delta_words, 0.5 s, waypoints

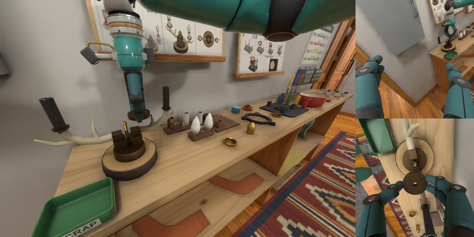R -96 103 271, 0 100 0, -33 0 94, 45, tips 0 -32 145, 12 30 147, -12 31 146. L -416 -85 -257, -6 20 98, 91 41 -3, 126, tips 0 75 145, 12 -74 147, -12 -74 147. Base. Head -29 25. Camera 1071, 0 42 91, 100 0 0

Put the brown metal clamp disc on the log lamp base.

R left 32 down 2 near 11 close 15t500517495i500487496m500486496 L right 0 B500500500
